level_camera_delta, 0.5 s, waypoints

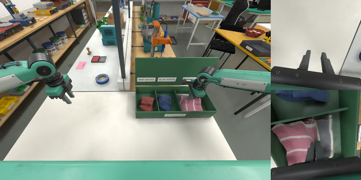R 365 558 416, 0 100 5, 0 -5 100, 3. L -338 434 319, 0 100 1, 0 -1 100, 29. Base. Head 0 49. Camera 631, 0 75 66, 100 0 0

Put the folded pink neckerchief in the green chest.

R500514522511500500497 L500500500500500500500 B500500500
